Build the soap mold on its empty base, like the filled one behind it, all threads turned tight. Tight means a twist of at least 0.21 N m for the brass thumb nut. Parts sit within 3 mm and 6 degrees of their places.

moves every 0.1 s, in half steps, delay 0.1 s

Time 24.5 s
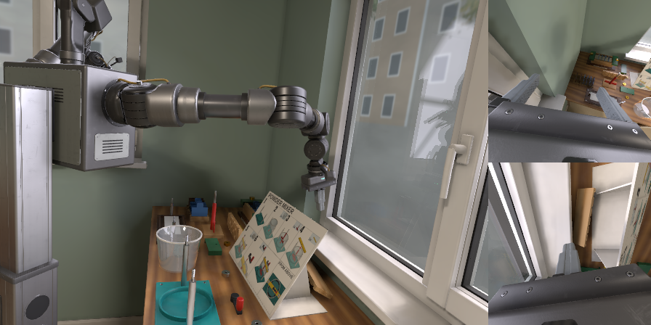C509 R572571517525596510415527454000e527492459 L359491648568558544541518411110e341425573

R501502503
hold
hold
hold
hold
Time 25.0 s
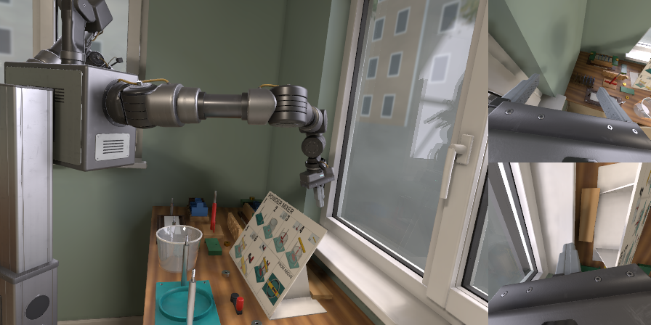C509 R572572518525596509415527454000e527492459 L359491649568559544541518411110e341425573

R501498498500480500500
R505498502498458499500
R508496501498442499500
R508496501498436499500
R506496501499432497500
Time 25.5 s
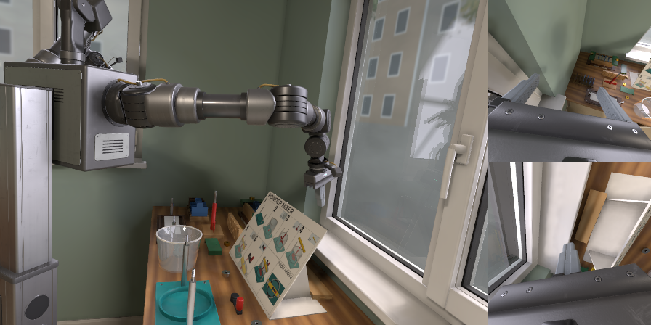C509 R574571518520596517438526426000e527492456 L359491649568559544541518411110e341425573

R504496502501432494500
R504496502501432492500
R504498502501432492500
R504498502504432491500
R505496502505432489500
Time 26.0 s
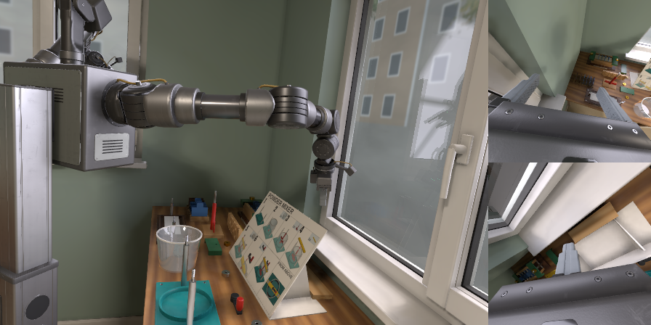C509 R575570518513595528493529405000e527493453 L359491649568559544541518411110e341425573

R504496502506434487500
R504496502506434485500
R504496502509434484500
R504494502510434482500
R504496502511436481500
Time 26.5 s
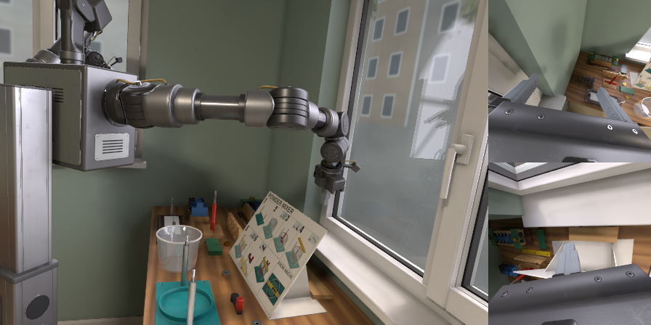C509 R576569519505592540552532421000e526494451 L359491649568559544541518411110e341425573

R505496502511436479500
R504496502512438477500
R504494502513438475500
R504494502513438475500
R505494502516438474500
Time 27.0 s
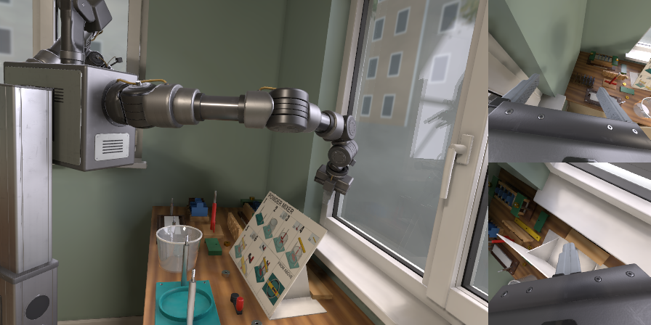C509 R577568519498587550591523465000e526494451 L359491648568559544541518411110e341425573

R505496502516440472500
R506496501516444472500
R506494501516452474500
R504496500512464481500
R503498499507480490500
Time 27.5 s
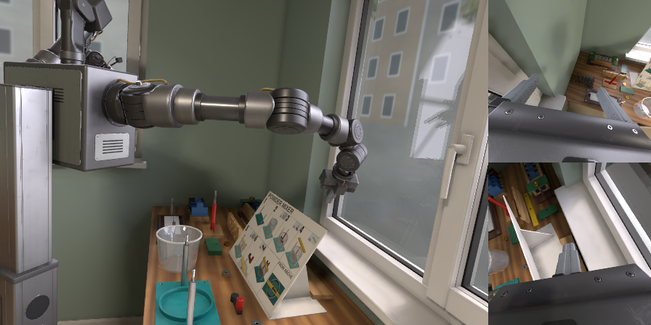C509 R579567520491580559599502512000e527495452 L359491648568559544541518411110e341425573

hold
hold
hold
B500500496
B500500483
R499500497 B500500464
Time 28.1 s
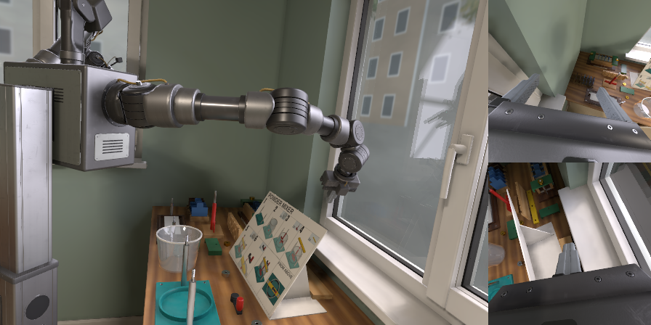C509 R579567518491580559599500514000e526495449 L360491649569559543541518411110e343425574

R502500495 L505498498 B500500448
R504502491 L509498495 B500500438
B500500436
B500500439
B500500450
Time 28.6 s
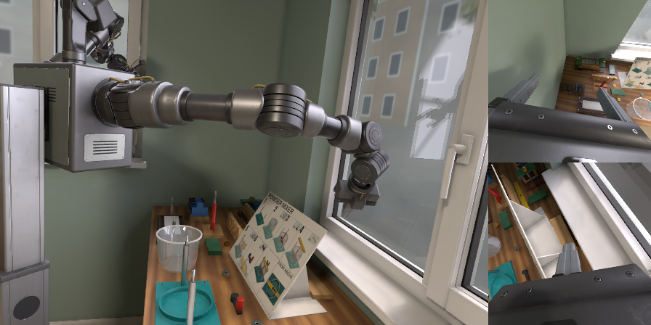C509 R583567473503580560600501494000e516495415 L396491646576559528522519404110e364425576

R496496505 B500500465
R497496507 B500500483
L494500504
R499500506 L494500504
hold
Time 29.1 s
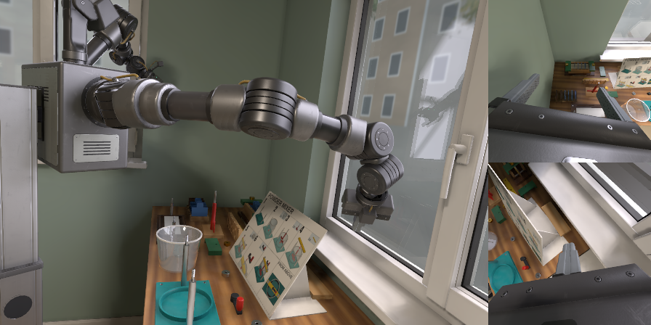C509 R582567455509580560599501485000e512495406 L410491643578559522513518403110e370425576

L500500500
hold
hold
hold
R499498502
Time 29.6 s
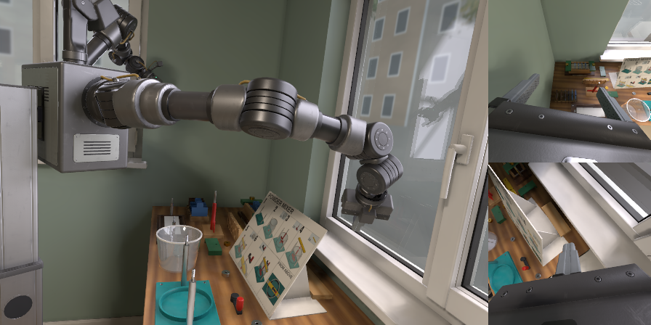C509 R582567455508580559599501485000e512495406 L410491643578559522513518403110e370425576

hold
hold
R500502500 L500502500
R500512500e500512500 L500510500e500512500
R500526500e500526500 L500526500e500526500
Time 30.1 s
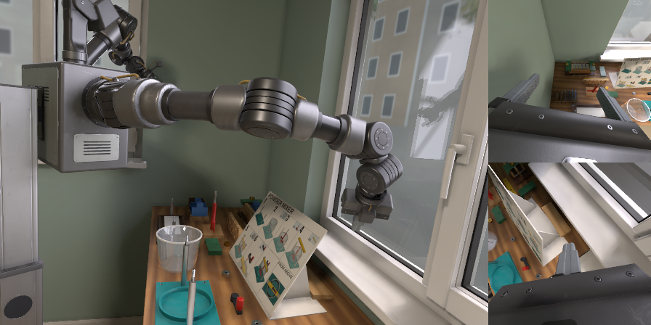C509 R582567456508580559599501485000e512496406 L410491643578559522513518403110e371425577

R498540499e500540500 L500540500e500540500
R500550500e500546500 L500550500e501546503
R500554500e500548500 L500554500e503548503
R500550500e500546500 L500550500e501546503
R500542500e500544500 L498544499e500544500
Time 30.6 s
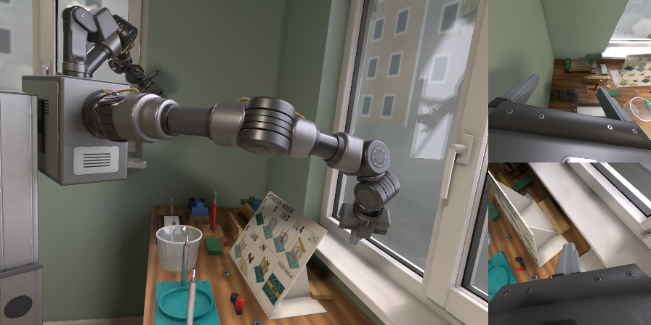C509 R582579456508580559599501485000e512507406 L410503643578559522513519403110e371437577

R498544499e500544500 L498544499e500544500
R500540500e500542500 L498542499e500542500
R500542500e500542500 L500542500e500542500
R500538500e500542500 L499540502e498542499
R498540499e500544500 L499540502e500544500
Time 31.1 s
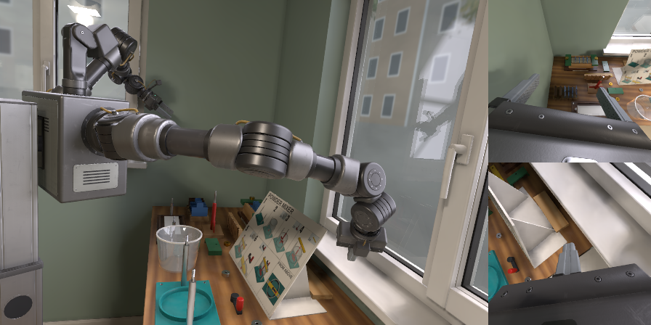C509 R582591455508580559599501485000e512518406 L410514643578559522513518403110e371448577

R500536500e500542500 L500538500e499542497
R500528500e500534500 L500528500e496534494
Le498518495
hold
hold
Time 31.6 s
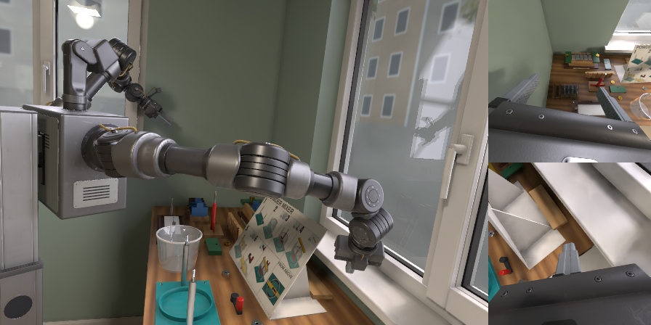C509 R582597455508580559599501485000e512525406 L410521643578559522513518403110e370455576

L498502499
hold
R499504502
R496520514507500499500
R495536526512500499500
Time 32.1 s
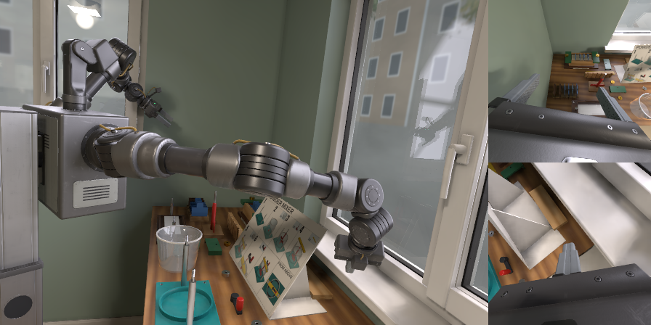C509 R582598456509580560599500485000e512526406 L410521643578559522513518403110e371455576

R493552536519500497500
R493562545521500496500
R492566549524502495500
R489564554526502496500
R488560558526500496500
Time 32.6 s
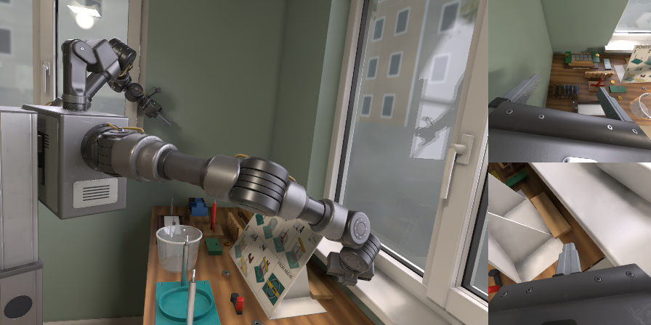C509 R580612467511568572599500485000e512537406 L410521643578559522513518403110e371455576

R489558561524500495500
R489554561519500495500
R490548559514502497500
R491536555
R493526547
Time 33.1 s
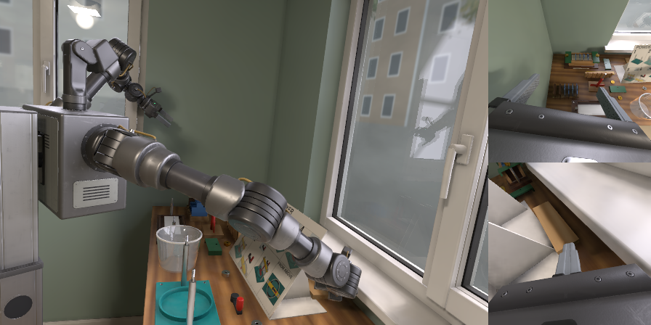C509 R578626482513555583599500485000e513551413 L410521643578559522513518403110e371455576

R493518541
R495516531
R496512524
R497508516
R498504510
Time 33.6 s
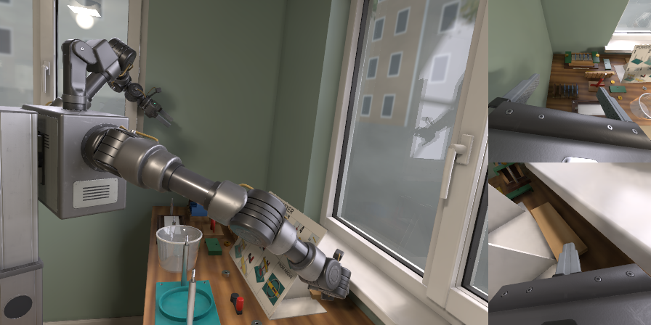C509 R577631491513555583599500484000e514554418 L410521643578559522513518403110e371455576

hold
R499500502
hold
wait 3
R499500502
R500504504
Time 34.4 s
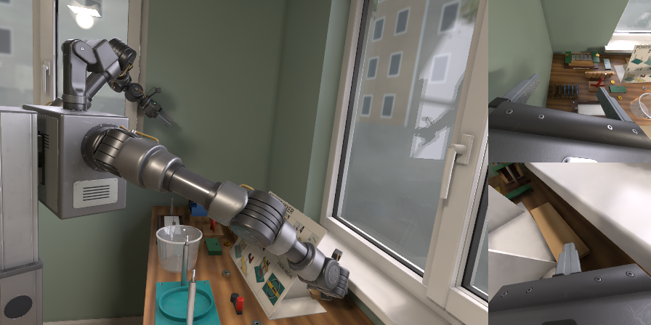C509 R576631492513555583599500484000e514554419 L410521643578559522513518403110e371455576

R501508507502498501500
R503508508
R502508510
R500508509
R499506506
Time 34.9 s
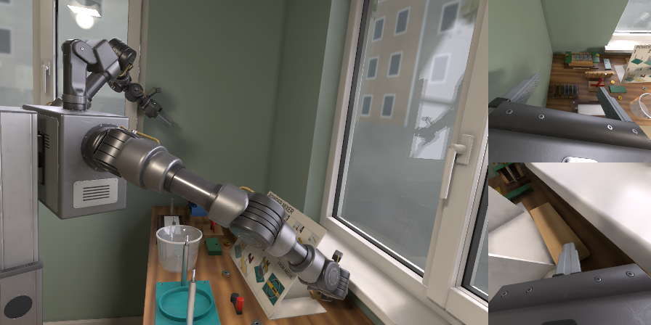C509 R577633494512554583599500485000e514557422 L410521643578559522513518403110e371455576

R501504503
R501504503
R500506500
R500506500
R500504500
